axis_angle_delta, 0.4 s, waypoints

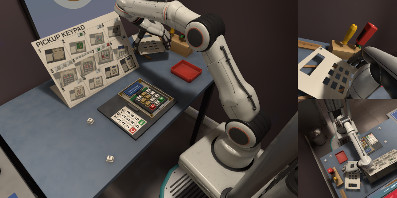R 706 -91 933, 7 -6 -100, -37 -93 3, 136, tips 22 -25 168, 30 138 179, 6 139 178, -18 139 173, -39 137 151. Base. Camera -52 531 1542, 54 -43 -73, -61 -79 1

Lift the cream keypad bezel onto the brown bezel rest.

position: -0.2 -0.1 -4.2; rotation: -0.05 0.12 0.99 0.5; gripper: 12.8; thumb: -0.2 0.8 0.2; index: 0.0 -1.0 0.2; middle: 0.0 -0.4 0.0; ring: 0.1 -0.3 0.0; little: 0.0 0.1 0.0
base: 0.0 0.0 0.0
